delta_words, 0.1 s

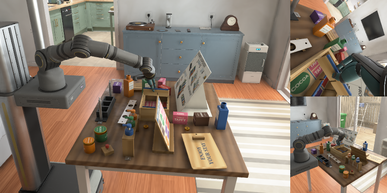R 54 565 1231, 26 96 0, 8 -2 100, 0, tips 13 33 104, 19 45 106, 4 45 105. Base. Camera 692, 1 44 90, 100 -1 0

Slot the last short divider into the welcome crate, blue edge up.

R right 1 down 2 away 1 tipaway 4 ccw 2t501510497i499494498m500496498 B500500500
